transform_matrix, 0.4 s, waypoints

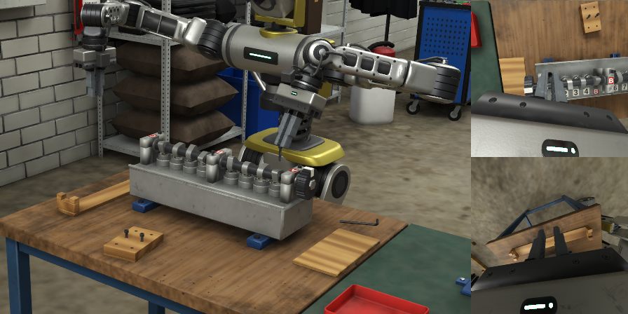R 390 -350 227, 0 0 -100, -100 0 0, 18. L 398 310 239, 43 -7 -90, -16 -99 0, 8. Base. Camera 1694 1295 738, -72 -62 -31, -66 75 4
right matrix: 0.005 -1.000 0.002 0.390 -1.000 -0.005 0.001 -0.350 -0.001 -0.002 -1.000 0.227; gripper: 0.018
left matrix: 0.890 -0.157 0.428 0.398 -0.139 -0.988 -0.072 0.310 0.434 0.004 -0.901 0.239; gripper: 0.008
base: 0.000 0.000 0.000

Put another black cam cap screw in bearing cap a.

right matrix: 0.003 -1.000 0.003 0.390 -1.000 -0.003 0.001 -0.349 -0.001 -0.003 -1.000 0.227
left matrix: 0.893 -0.109 0.437 0.385 -0.097 -0.994 -0.050 0.324 0.440 0.003 -0.898 0.224; gripper: 0.000
